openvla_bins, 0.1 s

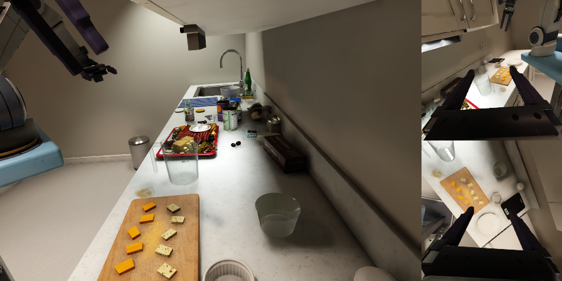R -174 -116 319, 50 77 40, 72 -11 -69, 80. L -397 -241 851, 58 33 -74, -80 39 -46, 80. Camera 1336, -8 -92 -38

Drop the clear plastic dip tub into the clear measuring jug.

129 137 132 128 128 128 255 129 137 132 128 128 128 255
